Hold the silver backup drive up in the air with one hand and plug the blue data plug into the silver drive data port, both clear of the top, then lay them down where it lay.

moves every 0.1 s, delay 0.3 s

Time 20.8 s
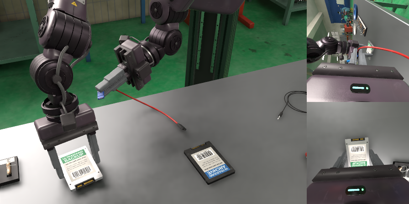C540 R463642358514596477414500449069e459555450 L471618392431524432524597509005e550527421

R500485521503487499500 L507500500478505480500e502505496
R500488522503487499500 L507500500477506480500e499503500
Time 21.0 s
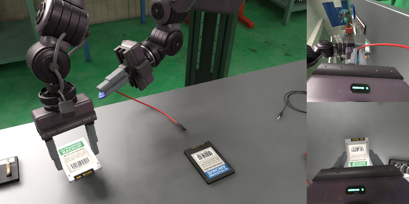C540 R462636360515596477416500446069e457551451 L472618392431523432535594496005e551528419

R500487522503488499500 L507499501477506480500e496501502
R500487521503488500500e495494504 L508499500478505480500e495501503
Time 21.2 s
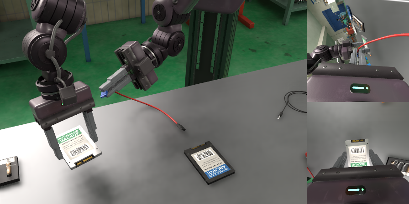C540 R462632364517596480421502438069e454546454 L474618392431522431548586480005e552529417

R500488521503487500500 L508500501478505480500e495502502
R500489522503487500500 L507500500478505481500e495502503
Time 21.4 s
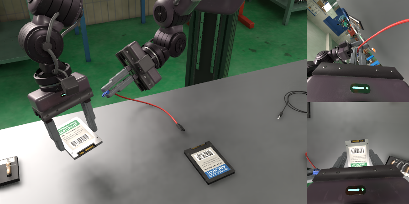C540 R462630369520597484428503431069e452543456 L475618391432521430559572464005e552530417

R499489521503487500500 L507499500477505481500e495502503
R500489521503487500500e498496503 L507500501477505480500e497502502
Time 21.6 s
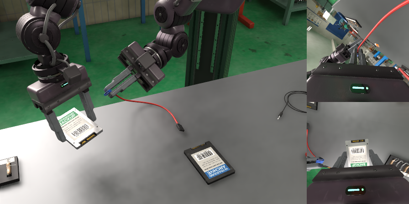C540 R462627373521597488435505424069e450541458 L477618391432520429567555451005e552530417

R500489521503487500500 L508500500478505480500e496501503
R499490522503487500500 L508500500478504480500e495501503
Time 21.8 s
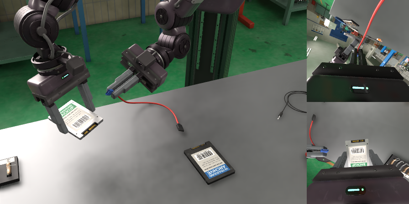C540 R461625378522597492443506418069e449538460 L478618391432518429572535440005e551531417

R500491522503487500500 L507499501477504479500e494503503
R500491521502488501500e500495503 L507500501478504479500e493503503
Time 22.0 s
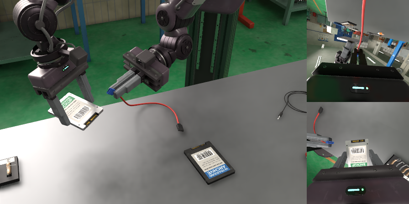C540 R461622382523597496451508413069e448537461 L479618391432516429573513433005e551532417

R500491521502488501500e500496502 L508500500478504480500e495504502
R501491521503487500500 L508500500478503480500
